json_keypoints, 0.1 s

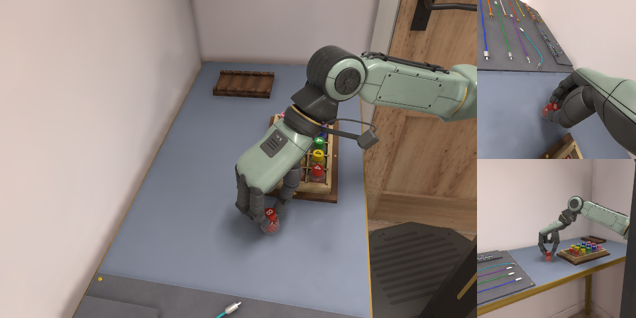R 24 497 50, -2 6 -100, -31 95 7, 15, tips 19 36 148, 31 72 150, 8 69 150, -13 49 79. Base. Camera -350 592 574, 70 -9 -71, -21 -97 -8
{"arm": {"points": [26.7, 489.3, 170.1, 29.3, 480.2, 49.2, 18.4, 513.8, 51.6], "thumb": [19.3, 36.3, 148.4], "index": [30.6, 72.1, 150.1], "middle": [8.0, 69.4, 150.3], "ring": [-13.3, 48.7, 79.2]}, "base": [0.0, 0.0, 0.000]}

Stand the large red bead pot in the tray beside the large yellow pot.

{"arm": {"points": [26.7, 489.3, 170.0, 26.9, 487.5, 49.6, 20.8, 506.5, 50.9], "thumb": [20.3, 42.3, 147.4], "index": [30.6, 66.1, 149.1], "middle": [8.0, 68.4, 149.3], "ring": [-13.2, 48.7, 78.5]}, "base": [0.1, 0.0, 0.000]}
